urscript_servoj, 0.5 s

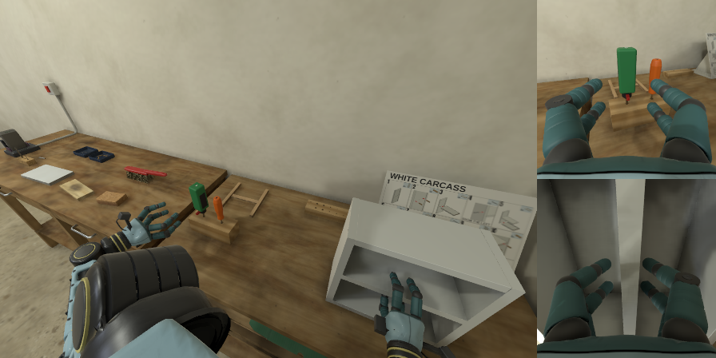R joints 8 12 -50 97 -69 -24 -97, 521 60 153, 89 45 -1, -1 0 -100, 40, tips 18 -27 131, 19 29 131, -19 28 131, -19 -28 131. L joints -31 10 85 82 121 -74 -2, 164 659 174, 98 19 -3, 19 -98 -2, 62, tips 19 39 131, 19 -39 131, -19 -39 131, -19 39 131. Torso joints 791. Base. Head 50 35. Camera 107 70 668, 52 63 -58, 77 -64 0
servoj([0.1365, 0.2115, -0.8763, 1.6887, -1.2022, -0.4131, -1.6997]) # right
rq_move(164) # right
set_thumb([0.018, -0.027, 0.131]) # right
set_index([0.019, 0.029, 0.131]) # right
set_middle([-0.019, 0.028, 0.131]) # right
set_ring([-0.019, -0.028, 0.131]) # right
servoj([-0.5448, 0.1745, 1.4843, 1.4272, 2.1034, -1.2863, -0.0354]) # left
rq_move(113) # left
set_thumb([0.019, 0.039, 0.131]) # left
set_index([0.019, -0.039, 0.131]) # left
set_middle([-0.019, -0.039, 0.131]) # left
set_ring([-0.019, 0.039, 0.131]) # left
set_torso([0.791])
set_base([0.000, 0.000, 0.0000])
set_head([0.8752, 0.6152])

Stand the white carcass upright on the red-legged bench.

servoj([-0.1262, 0.4304, -0.8803, 2.0040, -1.3500, -0.4751, -1.6206]) # right
rq_move(163) # right
set_thumb([0.018, -0.027, 0.130]) # right
set_index([0.019, 0.028, 0.131]) # right
set_middle([-0.019, 0.029, 0.131]) # right
set_ring([-0.019, -0.027, 0.131]) # right
rq_move(114) # left
set_thumb([0.019, 0.040, 0.131]) # left
set_ring([-0.019, 0.040, 0.131]) # left
set_base([0.000, 0.000, 0.0001])
set_head([0.8725, 0.6142])
